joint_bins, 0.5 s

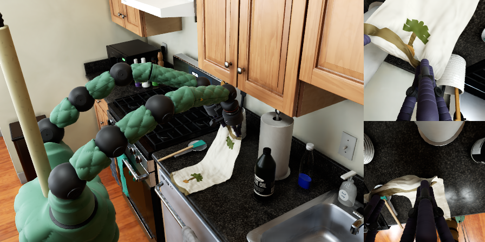R joints -9 60 2 48 -20 55 4, 789 -78 237, 33 9 -94, 20 -98 -3, 2. L joints -13 58 2 57 -28 44 -101, 789 30 237, 43 -9 -90, -71 58 -40, 4. Torso joints 371. Camera -7 -1103 1027, 39 78 -49, 88 -48 -5

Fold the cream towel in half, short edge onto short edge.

124 127 130 127 118 111 137 0 131 138 120 110 135 138 115 0 128
